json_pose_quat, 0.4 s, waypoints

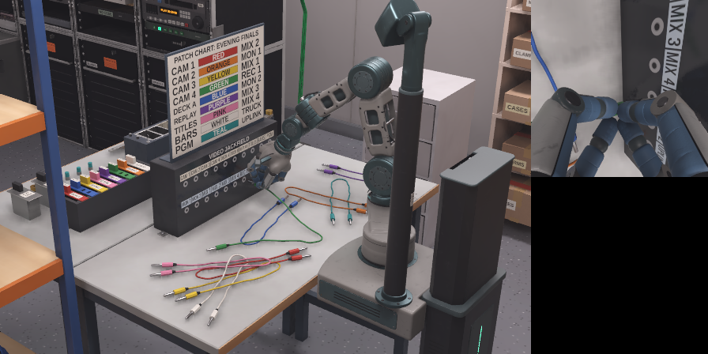R 587 -103 942, 55 0 -84, 59 -71 39, 7, tips 0 -16 156, 10 0 154, 0 10 154, -15 0 156. Base. Camera -863 1605 2016, 58 -69 -43, -77 -64 0
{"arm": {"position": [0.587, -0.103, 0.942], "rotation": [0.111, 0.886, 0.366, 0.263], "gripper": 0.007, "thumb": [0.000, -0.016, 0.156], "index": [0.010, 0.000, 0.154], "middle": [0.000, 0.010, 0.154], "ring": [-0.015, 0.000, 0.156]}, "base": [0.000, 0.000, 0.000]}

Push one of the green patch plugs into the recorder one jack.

{"arm": {"position": [0.602, -0.102, 0.941], "gripper": 0.000, "thumb": [0.000, -0.008, 0.152], "index": [0.002, 0.000, 0.150], "middle": [0.000, 0.002, 0.149], "ring": [-0.003, 0.000, 0.149]}}
